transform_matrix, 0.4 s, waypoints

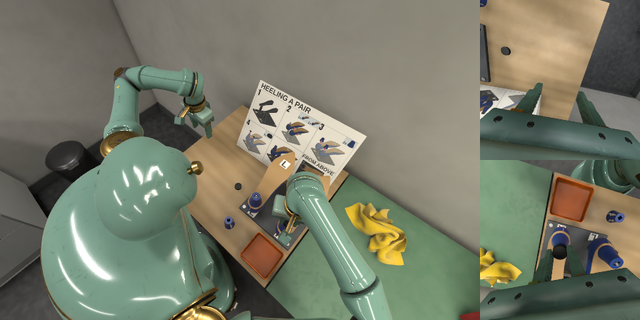R 412 -134 975, 1 0 -100, -69 72 -1, 27. L 350 306 980, 1 0 -100, -27 96 0, 66. Base. Camera 200 -222 1622, 27 45 -85, 85 -53 -1
right matrix: -0.722 -0.692 0.013 0.412 -0.692 0.722 0.001 -0.134 -0.010 -0.008 -1.000 0.975; gripper: 0.027
left matrix: -0.963 -0.271 0.008 0.350 -0.271 0.963 0.004 0.306 -0.008 0.001 -1.000 0.980; gripper: 0.066
base: 0.000 0.000 0.000

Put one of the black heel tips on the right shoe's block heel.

right matrix: -0.725 -0.689 0.013 0.412 -0.689 0.725 0.005 -0.134 -0.013 -0.005 -1.000 0.973; gripper: 0.017
left matrix: -0.963 -0.271 -0.006 0.351 -0.271 0.963 0.003 0.306 0.005 0.004 -1.000 0.979
